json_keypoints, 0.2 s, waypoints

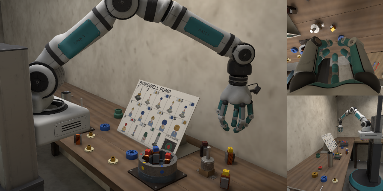R 501 -462 255, 0 0 -100, -95 -32 0, 34, tips 0 -25 146, 24 -8 146, 15 20 147, -15 20 146, -24 -8 146. Base. Camera -412 -896 638, 70 66 -28, 69 -72 2
{"arm": {"points": [500.3, -463.0, 375.2, 526.3, -453.8, 255.3, 475.0, -471.0, 255.1], "thumb": [0.0, -25.0, 146.4], "index": [23.8, -7.8, 146.4], "middle": [14.6, 20.2, 146.6], "ring": [-15.1, 20.1, 146.2], "little": [-23.8, -7.9, 146.5]}, "base": [0.0, 0.0, 0.000]}

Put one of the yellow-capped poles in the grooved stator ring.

{"arm": {"points": [499.7, -463.4, 333.2, 525.9, -454.5, 213.3, 474.6, -471.7, 213.0], "thumb": [0.0, -24.6, 146.4], "index": [23.6, -8.3, 146.2], "middle": [14.7, 20.5, 146.7], "ring": [-15.2, 20.1, 146.1], "little": [-23.3, -7.8, 146.4]}}
